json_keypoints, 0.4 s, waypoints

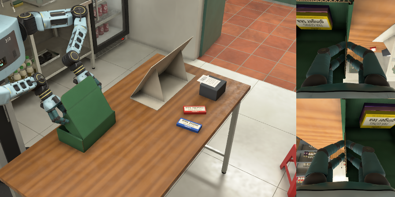R 478 -82 935, 65 -8 -76, 12 99 0, 0, tips 19 -7 130, 19 5 130, -19 6 130, -19 -6 130. L 509 147 935, 64 -9 -76, 14 99 0, 0, tips 19 8 130, 19 -4 131, -19 -6 130, -19 6 130. Base. Camera 1302 -1031 1984, -32 73 -61, 92 39 0
{"right": {"points": [399.9, -72.8, 1026.1, 476.4, -92.4, 935.2, 478.9, -72.5, 935.2], "thumb": [18.7, -6.9, 129.7], "index": [18.6, 5.1, 130.0], "middle": [-18.6, 6.2, 130.2], "ring": [-18.6, -5.8, 130.1]}, "left": {"points": [431.6, 158.2, 1026.5, 510.4, 156.9, 935.4, 507.5, 137.1, 935.4], "thumb": [18.6, 7.6, 130.2], "index": [18.6, -4.4, 130.5], "middle": [-18.6, -6.0, 130.5], "ring": [-18.6, 6.1, 130.2]}, "base": [0.0, 0.0, 0.000]}

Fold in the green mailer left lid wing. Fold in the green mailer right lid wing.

{"right": {"points": [400.1, -72.3, 1025.7, 476.6, -92.3, 934.8, 479.0, -72.5, 934.7], "thumb": [18.1, 19.1, 112.4], "index": [18.6, -31.6, 98.2], "middle": [-18.6, -32.0, 97.3], "ring": [-18.6, 31.1, 98.8]}, "left": {"points": [431.6, 157.2, 1028.2, 510.6, 155.8, 937.4, 507.7, 136.0, 937.4], "thumb": [18.6, -14.1, 116.8], "index": [18.6, 25.6, 107.6], "middle": [-18.6, 24.0, 107.2], "ring": [-18.6, -23.5, 108.2]}, "base": [-0.1, -0.4, 0.000]}
